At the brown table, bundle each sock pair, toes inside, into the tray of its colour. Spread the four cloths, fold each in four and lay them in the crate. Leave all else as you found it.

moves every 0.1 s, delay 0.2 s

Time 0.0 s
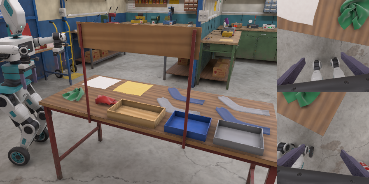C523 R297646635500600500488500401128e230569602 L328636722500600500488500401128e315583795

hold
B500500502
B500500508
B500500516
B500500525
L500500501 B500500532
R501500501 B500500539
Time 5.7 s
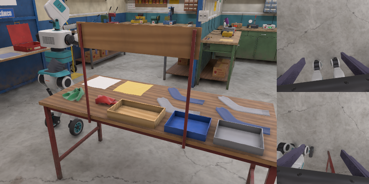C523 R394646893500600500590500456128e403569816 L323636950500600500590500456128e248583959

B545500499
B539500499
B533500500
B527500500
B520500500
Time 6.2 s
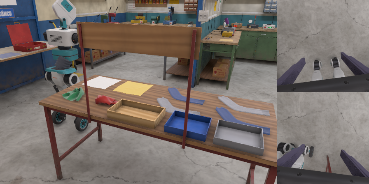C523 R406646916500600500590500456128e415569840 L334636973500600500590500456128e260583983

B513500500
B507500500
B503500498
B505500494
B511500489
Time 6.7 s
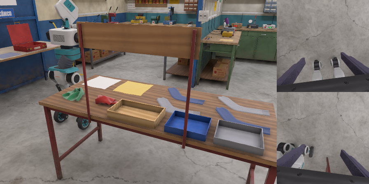C523 R409646923500600500590500456128e420569849 L337636981500600500590500456128e265583992

B517499483
B523499477
B528499472
B533499467
R501500500 B537499461
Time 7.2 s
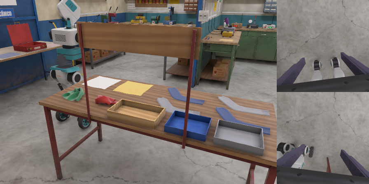C523 R416646922500600500587500450128e421569848 L348636985500600500587500450128e274583999

B541499456
B546498452
L501500500 B550498448
R500501500 B554497444
B557497440
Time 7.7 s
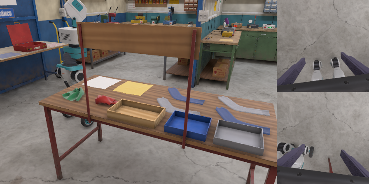C523 R432646921500600500577500437128e425569847 L375636993500600500577500437128e303583999

B561496437
B563496434
B566496432
R500500499 L500500499 B568496429
B570495427
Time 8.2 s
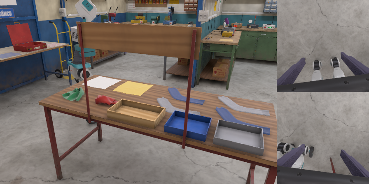C523 R456646913500600500560500420128e431569843 L418636997500600500560500420128e353583999

B571495426
B571495426
B572495425
B572495424
B572495425
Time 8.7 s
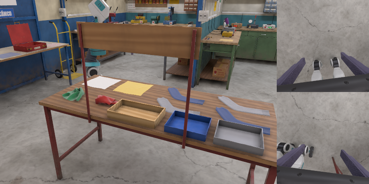C523 R480646897500600500535500406128e436569837 L468636988500600500535500406128e416583999

B571495426
B570495427
B568496429
B566496431
B564496433
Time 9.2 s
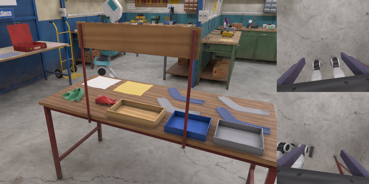C523 R499646875500600500507500400128e440569829 L513636966500600500507500400128e481583999

B561496436
B558497439
B555497443
B551498447
B547498451
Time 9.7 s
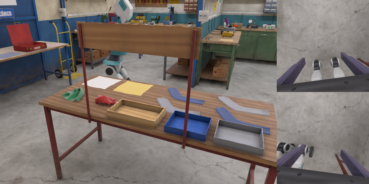C523 R509646851500600500482500402128e441569822 L546636936500600500482500402128e533583999

B542498456
R500500500 B538498460
B533499465
B528500471
L500500501 B523500476
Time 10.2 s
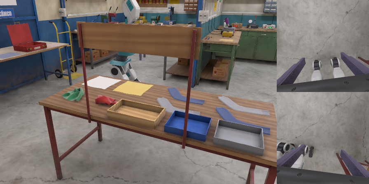C523 R513646834500600500465500406128e441569817 L564636911500600500465500406128e566583986

B518500481
R500500500 B513500487
B507500493
R501499501 B503500498
B504500500
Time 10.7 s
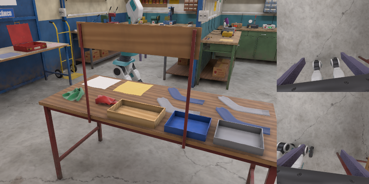C523 R514646826500600500458500409128e441569815 L571636899500600500458500409128e580583973

R500500500 L500500501 B509500500
B515500500
B521500500
B526500500
B531500500
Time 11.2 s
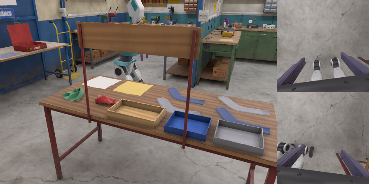C523 R519646824500600500458500409128e444569813 L575636897500600500458500409128e584583971

B536500500
B540500500
B545500500
B549500500
B553500500
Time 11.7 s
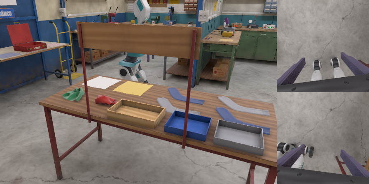C523 R536646816500600500458500409128e461569805 L593636889500600500458500409128e601583963

B556500500
B560500500
B563500500
B565500500
B567500500
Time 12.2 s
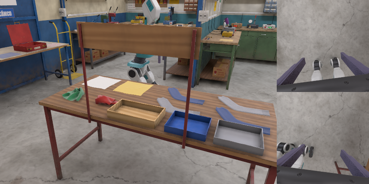C523 R565646803500600500458500409128e488569793 L621636876500600500458500409128e628583950

B569500500
B571500500
B572500500
B572500500
B572500500
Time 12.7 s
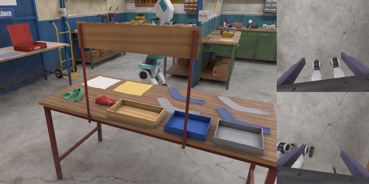C523 R600646787500600500458500409128e522569777 L656636860500600500458500409128e662583934

B572500500
B572500500
B571500500
B569500500
B567500500
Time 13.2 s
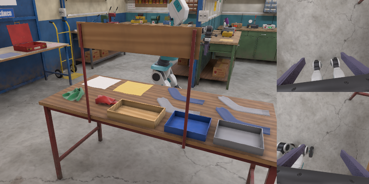C523 R636646770500600500458500409128e559569760 L692636843500600500458500409128e699583917

B564500500
B562500500
B559500500
B556500500
B552500500
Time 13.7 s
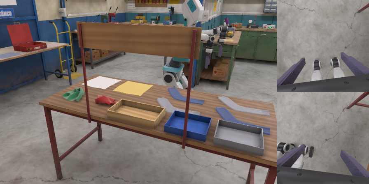C523 R669646754500600500458500409128e593569744 L725636827500600500458500409128e732583902

B548500500
B544500500
B540500500
B535500500
B530500501
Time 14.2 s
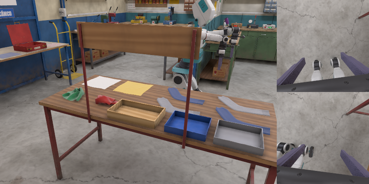C523 R694646743500600500458500409128e618568732 L750636816500600500458500409128e758583890

B524500501
B519500500
B514500499
B509500500
hold
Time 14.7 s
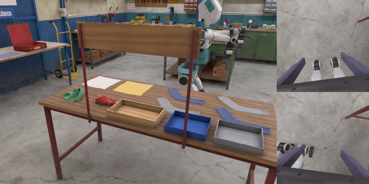C523 R707646737500600500458500409128e633568725 L763636810500600500458500409128e772583883

B502500497
B505500490
B509500483
B512500477
R499500500 L500500499 B515500471
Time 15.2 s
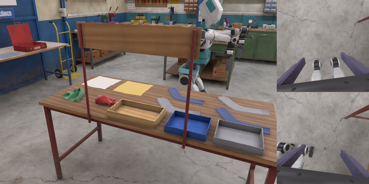C523 R707646735500600500456500410128e634568724 L765636807500600500456500410128e776583881

B519499464
B522499458
B525499452
B527499447
B530498442
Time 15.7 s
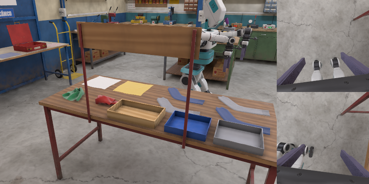C523 R699646725500600500444500417128e626569725 L766636789500600500444500417128e786583862

B533498438
R499501499 L500500499 B535498434
B536498429
L499500500 B538497426
B539497423
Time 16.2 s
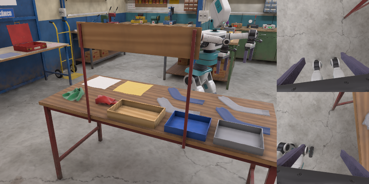C523 R682646712500600500426500433128e611569728 L763636757500600500426500432128e799583825

B540497421
B542497420
B543497419
L500500499 B542497417
B542497417
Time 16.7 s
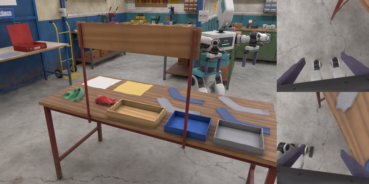C523 R657646700500600500409500458128e594569738 L747636720500600500409500458128e802583774

B542497418
B542497419
B541497421
B540497423
B538497426
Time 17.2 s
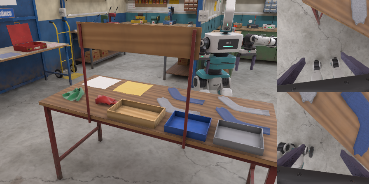C523 R628646698500600500401500489128e580569753 L720636688500600500401500489128e789583722

B537497429
B535498432
B533498436
B530498441
B528499446
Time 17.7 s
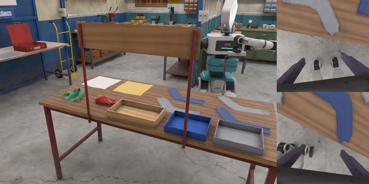C523 R603646703500600500401500516128e572569769 L688636668500600500401500516128e764583681

B525499451
L501500500 B522499457
B519499463
R501499500 B516500469
R501499499 B513500475
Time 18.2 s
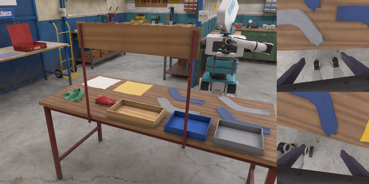C523 R587646710500600500406500535128e569569782 L664636659500600500406500535128e739583657

B509500482
L501500500 B506500489
R500500500 B503500495
hold
hold
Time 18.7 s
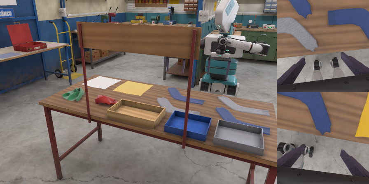C523 R581646713500600500409500542128e569569787 L655636657500600500409500542128e728583648

hold
hold
hold
B507500497
B519500491
B533500484
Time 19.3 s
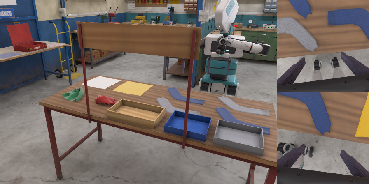C523 R581646713500600500409500542128e569569787 L655636657500600500409500542128e728583648

B545499478
B554498474
B558498472
B557499472
R500500501 B553499474
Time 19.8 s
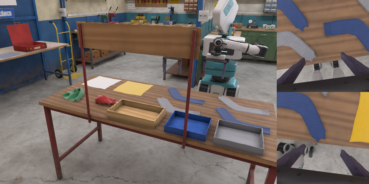C523 R570646704500600500412500548128e563569778 L640636643500600500412500548128e712583629

B546499478
B535499483
R501500500 B521500489
hold
hold
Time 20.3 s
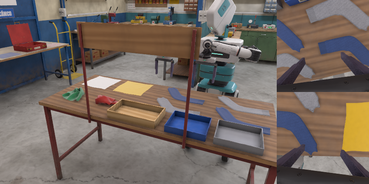C523 R553646692500600500417500556128e553569766 L616636625500600500417500556128e687583604

hold
hold
R499500499
hold
hold
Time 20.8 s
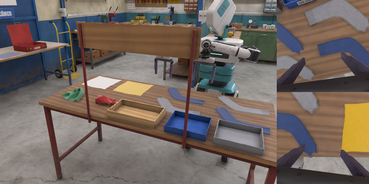C523 R552646691500600500417500556128e552569766 L615636624500600500417500556128e686583603

hold
B501500502
B505500510
B511500522
B513500526
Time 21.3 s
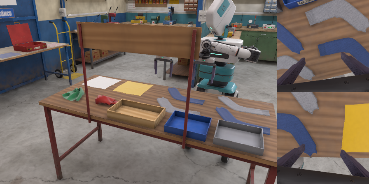C523 R552646690500600500417500556128e552568765 L616636624500600500417500556128e686583602

B508500517
hold
hold
hold
hold
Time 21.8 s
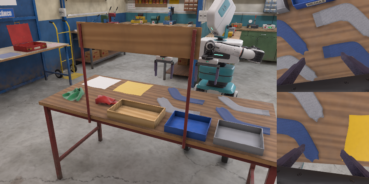C523 R552646680500600500414500551128e547568753 L619636617500600500414500551128e690583599

hold
hold
L504500494
L509500488500500500494
L514501481
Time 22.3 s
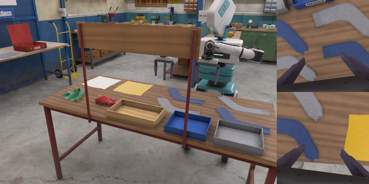C523 R551646680500600500414500551128e547568754 L619636617500600500414500551128e690583600

L519501474500499500489
L523502468
L525502466500499500494
L526503465
L526504464500499500495
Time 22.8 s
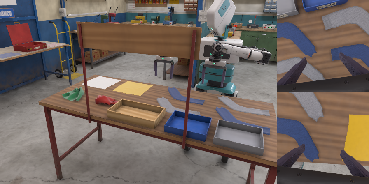C523 R551646680500600500414500551128e547569754 L629636603500600500413500550111e700584596

L526504465e525500497
L526504466500499499494
L525505466
L525506466499499500495
L525506466499499500500
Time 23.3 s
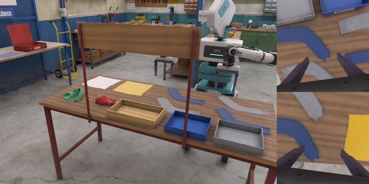C523 R552646680500600500414500551128e547569754 L643638583500600501413500549100e714586593

L524506467500499500494
L524507468
L524508468499499500493
L524510468e510501500
L524512468499499499492
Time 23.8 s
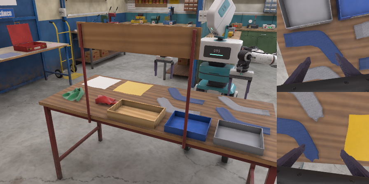C523 R551646680500600500414500551128e547569754 L656642565500600501412499547082e723589593

L524514469
L523518470500499500492
L523520470
L523522470499499500493
L522524471
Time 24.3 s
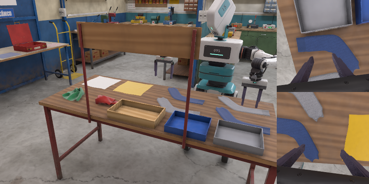C523 R551646680500600500414500551128e547568754 L669650547500600501411500546066e727592593

L522525472499499500494
L520524474
L517521478499499500497
L512515484
L508511489
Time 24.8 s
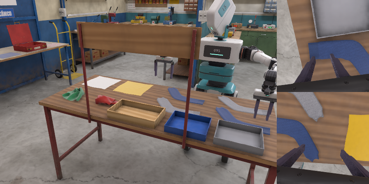C523 R552646680500600500414500551128e547568754 L681664532500600501410499544050e725597593

L504506494
hold
hold
hold
hold
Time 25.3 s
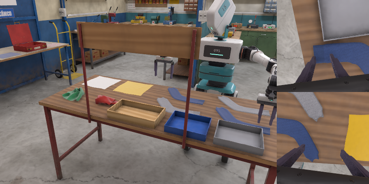C523 R551646680500600500414500551128e547568754 L684668528500600500410500544050e722599593

R501500500500501499500
R504501499499503498500
R508502497497506495500
R512502495496509493500e500505506
R515501492495512490500e501504506
R519500489494515487500e501506508
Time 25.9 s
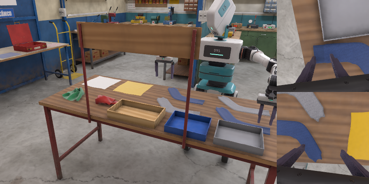C523 R554647679505600497418506557128e547570755 L684668528500600500410500544050e722599593

R523498487494519484500e500511511
R526495484493522481500e500514511
R528492479493524477500e499518511
R529487475494526474500e499519511
R528481472495529470500e500521511
